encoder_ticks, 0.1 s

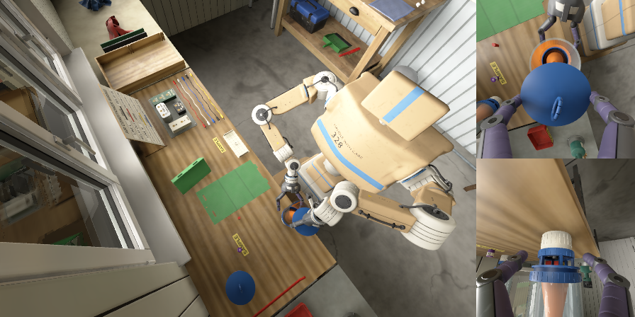R joints 73 19 -111 109 -11 -39 -2, 379 47 56, 41 65 -64, -84 54 0, 90, tips 0 -54 146, 0 53 146. L joints 129 7 -117 85 -72 39 149, 417 132 261, 0 0 -100, -96 30 1, 104, tips 0 62 146, 0 -59 147. Torso joints 464. Base. Camera 720 77 1168, -23 -33 -92, -84 55 1
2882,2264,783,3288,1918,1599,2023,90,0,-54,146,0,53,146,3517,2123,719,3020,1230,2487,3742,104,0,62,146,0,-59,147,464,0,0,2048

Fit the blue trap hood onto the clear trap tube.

2873,2222,769,3226,1938,1616,2024,89,0,-52,146,0,51,146,3519,2123,720,3019,1229,2489,3741,90,0,43,148,0,-31,147,463,0,0,2048
